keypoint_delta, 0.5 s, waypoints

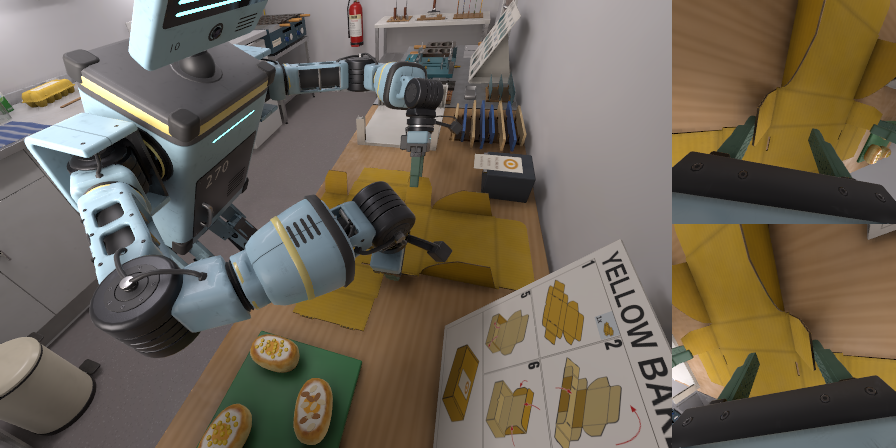R 79 466 412, 20 89 41, -26 45 -85, 72. L 166 463 664, -10 88 -46, -31 -47 -83, 72. Base. Camera 533, -6 67 74, 100 9 0

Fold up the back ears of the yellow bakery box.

R520500555494509481508489522 L482500445506509518491488477 B500500500
